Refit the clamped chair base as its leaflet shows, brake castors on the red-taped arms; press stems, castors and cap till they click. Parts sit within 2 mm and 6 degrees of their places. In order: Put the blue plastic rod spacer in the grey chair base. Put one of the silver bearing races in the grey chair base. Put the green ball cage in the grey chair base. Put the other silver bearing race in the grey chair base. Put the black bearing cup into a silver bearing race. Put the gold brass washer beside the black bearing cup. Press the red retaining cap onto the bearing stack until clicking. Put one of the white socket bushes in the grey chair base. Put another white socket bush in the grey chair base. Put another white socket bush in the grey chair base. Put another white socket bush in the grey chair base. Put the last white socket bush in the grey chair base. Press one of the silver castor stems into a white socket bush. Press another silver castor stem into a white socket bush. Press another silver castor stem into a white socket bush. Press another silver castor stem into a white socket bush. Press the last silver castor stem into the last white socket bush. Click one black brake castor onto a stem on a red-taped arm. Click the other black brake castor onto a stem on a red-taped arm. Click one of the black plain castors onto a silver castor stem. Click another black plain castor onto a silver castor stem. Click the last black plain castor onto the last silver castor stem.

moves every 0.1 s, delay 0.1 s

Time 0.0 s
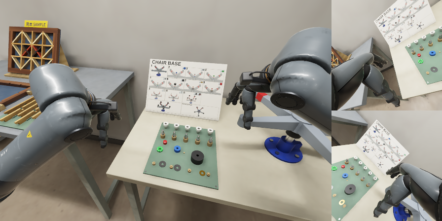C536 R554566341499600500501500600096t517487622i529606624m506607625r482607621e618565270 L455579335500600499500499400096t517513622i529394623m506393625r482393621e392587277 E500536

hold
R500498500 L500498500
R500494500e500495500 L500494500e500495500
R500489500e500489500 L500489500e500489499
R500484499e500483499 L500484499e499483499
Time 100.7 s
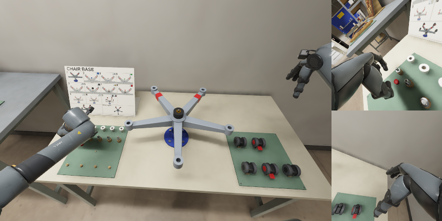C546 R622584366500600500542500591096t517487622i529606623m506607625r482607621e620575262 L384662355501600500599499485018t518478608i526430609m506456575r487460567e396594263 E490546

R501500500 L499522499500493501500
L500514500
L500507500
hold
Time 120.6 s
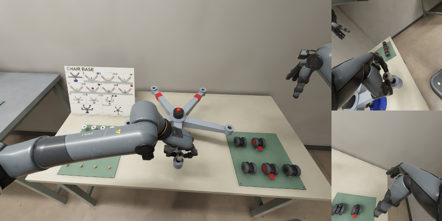C546 R622584366500600500542500591096t517487622i529606623m506607625r482607621e619575262 L511620313500600500400500491010t517473608i525437609m506456567r487458559e403578283 E490546

hold
hold
L498502500502500499500
L497505500504500497500
L497506499
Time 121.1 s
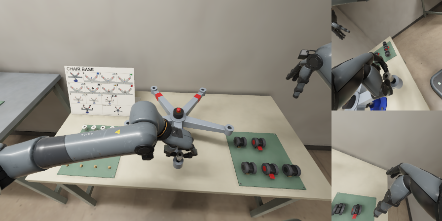C546 R622584366500600500542500591096t517487622i529606623m506607625r482607621e619575262 L510621313501600502400502491010t517473608i525437609m506456567r487458559e401579281 E490546

L498507499
L500509500
L501511500
L500511500
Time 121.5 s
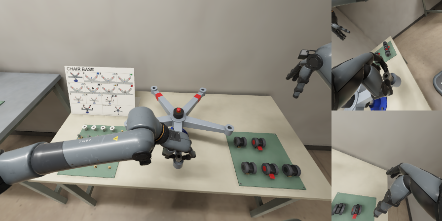C546 R622584366500600500542500591096t517487622i529606623m506607625r482607621e619575262 L510624313503600503400503491010t517473608i525436609m506456567r487458559e401581280 E490546

L500509500
L500505500
hold
hold
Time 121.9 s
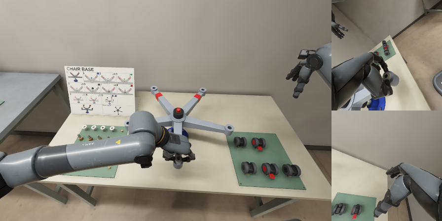C546 R622584366500600500542500591096t517487622i529606623m506607625r482607621e620575262 L510628313503600503400503491010t517473608i525436609m506456567r487458559e401582280 E490546

L500500500i500503499r500500501
Lt500499500i500501500r500500501
Lt500501500i500499500r500500499
Lt500502500i500499500r500500499
Lt500503500i500498499
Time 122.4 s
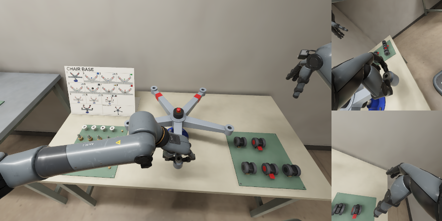C546 R622584366500600500542500591096t517487622i529606623m506607625r482607621e620575262 L510628313503600503400503491012t517474608i526435610m506456567r487458559e401582279 E490546

Lt500503500i500498499
Lt500506500i501493500m500500501r500500501
Lt500504500m500500504r500501504
Lm500500506r500501505
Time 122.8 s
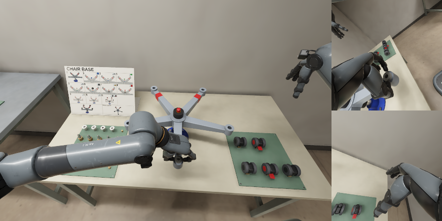C546 R622584366500600500542500591096t517487622i529606623m506607625r482607621e619575262 L510628313503600503400503491020t517479608i526430609m506456568r487459560e401582279 E490546

Li500498500r500501505
Lm500500504r500500504
Lr500500503
hold
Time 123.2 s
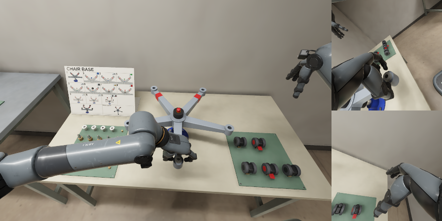C546 R622584366500600500542500591096t517487622i529606623m506607625r482607621e619575262 L510628313503600503400503491021t517480608i526428609m506456574r487459566e401582279 E490546

L500499500
L500498500
L500492500
L499486500
L496486501
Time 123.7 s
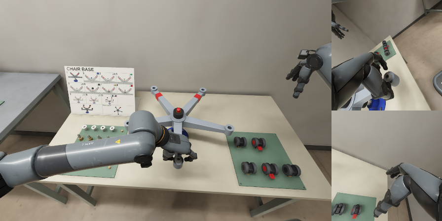C546 R622584366500600500542500591096t517487622i529606623m506607625r482607621e619575262 L510625313503600503401503491021t517480608i526428609m506456575r487459566e401581280 E490546

L492489505500499500500
L484492513
L475494519500499500500
L466496526500497500500
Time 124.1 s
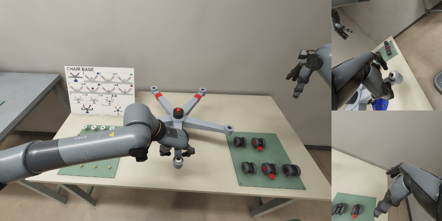C546 R622584366500600500542500591096t517487622i529606623m506607625r482607621e619575262 L505621317503600503401503490021t517480608i526428609m506456575r487459566e397577279 E490546

L460498530499495500500
L459498530499490500500
L459498531499484501500
L457499532500483501500e485489487
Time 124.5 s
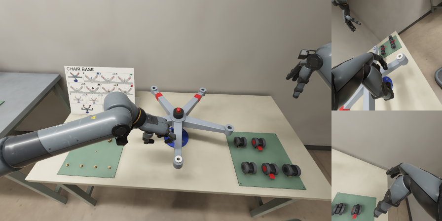C546 R622584366500600500542500591096t517487622i529606623m506607625r482607621e620575262 L488620329503600503403503478021t517480608i526428609m506456575r487459566e389573273 E490546

L456499533500485500500
L456499534500486500500
L456500533499487501500
L456501533499488501500
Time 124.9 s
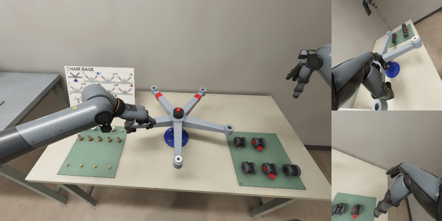C546 R622584366500600500542500591096t517487622i529606623m506607625r482607621e620575262 L469619344502600503410503456021t517480608i526428609m506456575r487459566e385569269 E490546

L456503533500488500500
L456506533500487500500
L457509532500486501500
L459513531500484501500
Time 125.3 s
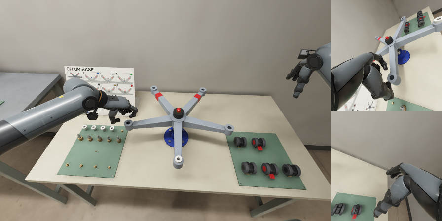C546 R622584366500600500542500591096t517487622i529606623m506607625r482607621e619575262 L452621356501600502418502442021t517480608i526428609m506456575r487459566e384568268 E490546

L460518530500482501500
L463524528500485500500
L466531527500488500500e510508510
L470538523500489501500
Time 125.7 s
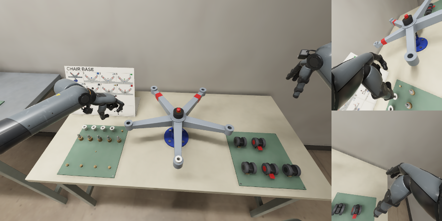C546 R622584366500600500542500591096t517487622i529606623m506607625r482607621e619575262 L432630371501600501436501423021t517480608i526428609m506456575r487459566e387572271 E490546

L475543520500489501500
L482548514500489500500
L488549510501490501500
L493545505501491501500
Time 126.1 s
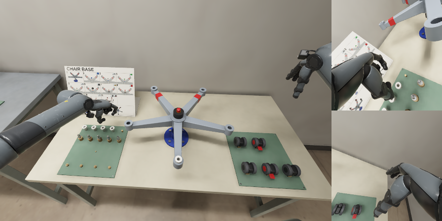C546 R622584366500600500542500591096t517487622i529606623m506607625r482607621e620575262 L422649379501600500450500414021t517480608i526428609m506456575r487459566e395580274 E490546

L498536502501493500500
L500525501501496500500
L501517500
L501509500
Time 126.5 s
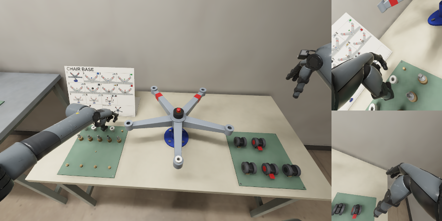C546 R622584366500600500542500591096t517487622i529606623m506607625r482607621e619575262 L421663380500600500458500409021t517480608i526428609m506456575r487459566e400585276 E490546

hold
hold
hold
hold
L501504501500499500500
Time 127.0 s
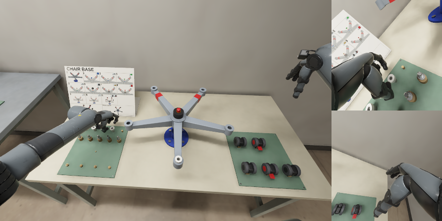C546 R622584366500600500542500591096t517487622i529606623m506607625r482607621e619575262 L421665380500600500457500410021t517480608i526428609m506456575r487459566e400586276 E490546

L502508501499499501500
L502512501
L500513500500500500500
L499511500
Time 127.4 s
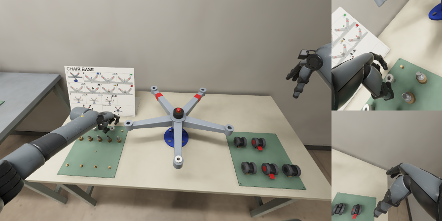C546 R622584366500600500542500591096t517487622i529606623m506607625r482607621e619575262 L421669380499600500458499409021t517480608i526428609m506456575r487459566e403587277 E490546

L499507500
L500503500
hold
hold
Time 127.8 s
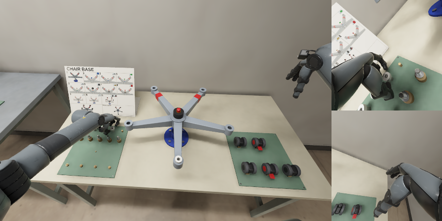C546 R622584366500600500542500591096t517487622i529606623m506607625r482607621e619575262 L421672380500600500458500409021t517480608i526428609m506456575r487459566e404588278 E490546

hold
Lt500495500i499505500
hold
Li499505500
Li499505500
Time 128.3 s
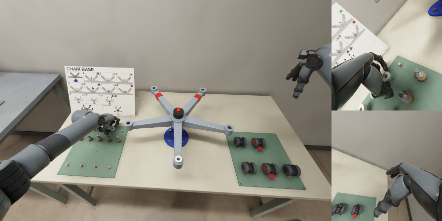C546 R622584366500600500542500591096t517487622i529606623m506607625r482607621e619575262 L421672380500600500458500409015t517476608i526432609m506456575r487459566e404588278 E490546

Lt500499500i499505500
Lt500498500i499506500
Lt500497500i499506500
Lt501500500i500501499
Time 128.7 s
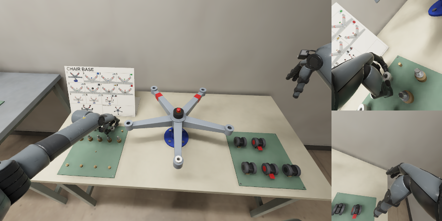C546 R622584366500600500542500591096t517487622i529606623m506607625r482607621e619575262 L421672380500600500458500409011t517474608i525438610m506456575r487459566e404588278 E490546

Lt501498499i500503498m500500499r500500499
Lt502495497i500504496m500500497r500500497
Lt501494498i500505497
L500499500t500494498i499507497m500500497r500500497
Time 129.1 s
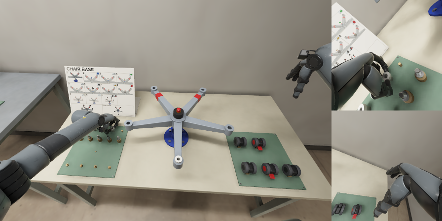C546 R622584366500600500542500591096t517487622i529606623m506607625r482607621e619575262 L421672380500600500458500409009t517473607i525437609m506456572r487459564e404588278 E490546

L500496500m500500497r500500497
L500490500m500500497
L501483499t502495498m500500497r500500497
L502477498500498500500e484489495
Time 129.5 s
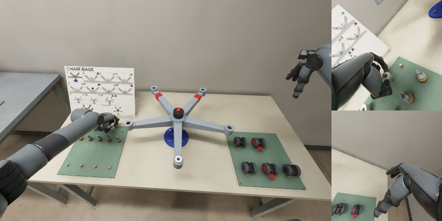C546 R622584366500600500542500591096t517487622i529606623m506607625r482607621e619575262 L421668380500600500458500409009t516472607i525438609m506456569r487459561e402587276 E490546

L506470496500497500500m500500497r500500497
L511462493500497500500
L516457488500496499500
L519457485500495499500m500500497r500499498
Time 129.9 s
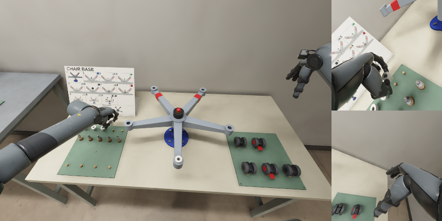C546 R622584366500600500542500591096t517487622i529606623m506607625r482607621e620575262 L426652377500600500463500407009t517472607i525438609m506456566r487459558e393581271 E490546

L523458483500494500500
L526460482499493500500
L527461482499493499500m500499499r500498499
L528462481499494499500
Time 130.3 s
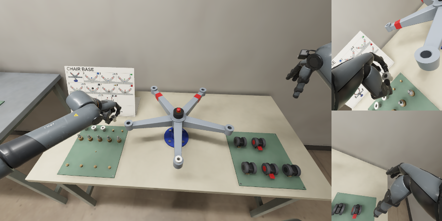C546 R622584366500600500542500591096t517487622i529606623m506607625r482607621e620575262 L437634369500600500473500404009t517472607i525438609m506456564r487458557e387578267 E490546

L529464479499493500500e495492498
L530465479500492500500e498493502
L528471480500493500500
L526478483499494500500
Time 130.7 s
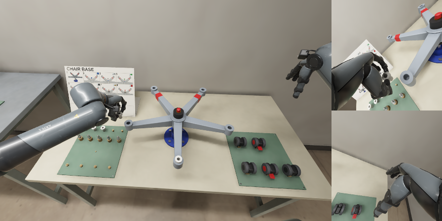C546 R622584366500600500542500591096t517487622i529606623m506607625r482607621e619575262 L449619361500600501484501401009t517472607i525438609m506455563r486457556e386576267 E490546

L521489486499496500500
L514501491499497500500
L508509494
L503511497500499500500
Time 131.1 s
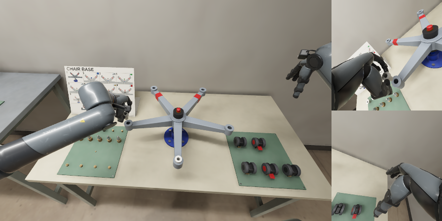C546 R622584366500600500542500591096t517487622i529606623m506607625r482607621e619575262 L456618356500600500489500401009t517472607i525438609m506455563r486457556e388577268 E490546

L501509499
hold
L500501500
hold
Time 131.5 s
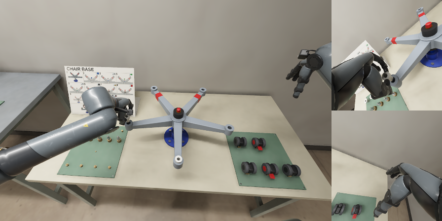C546 R622584366500600500542500591096t517487622i529606623m506607625r482607621e619575262 L456620356500600500489500401009t517472607i525438609m506455563r486457556e388579268 E490546

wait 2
L499503501
L499507501
L500508500
L500508500
